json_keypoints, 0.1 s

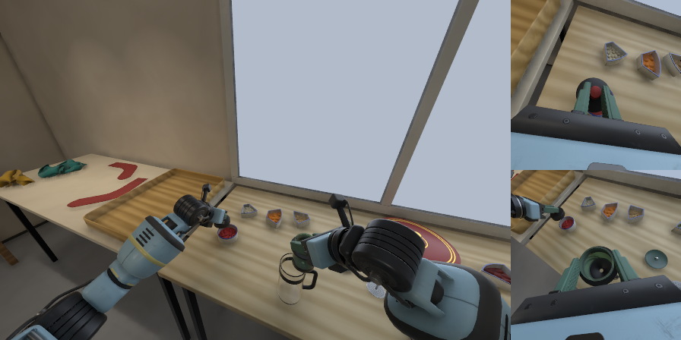R 542 -36 227, 60 42 -68, 57 -82 0, 58. L 704 277 113, 72 -8 -69, -12 -99 0, 20. Base. Camera 212 21 580, 88 20 -44, 22 -97 0
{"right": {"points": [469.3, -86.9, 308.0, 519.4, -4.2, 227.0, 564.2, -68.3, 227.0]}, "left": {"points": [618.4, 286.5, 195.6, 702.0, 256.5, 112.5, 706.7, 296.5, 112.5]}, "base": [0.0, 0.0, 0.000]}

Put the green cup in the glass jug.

{"right": {"points": [467.9, -63.4, 299.7, 520.7, 16.0, 219.2, 559.9, -40.1, 218.7]}, "left": {"points": [618.3, 286.6, 195.7, 703.1, 266.6, 112.7, 705.5, 286.5, 112.6]}, "base": [0.2, -0.1, 0.000]}
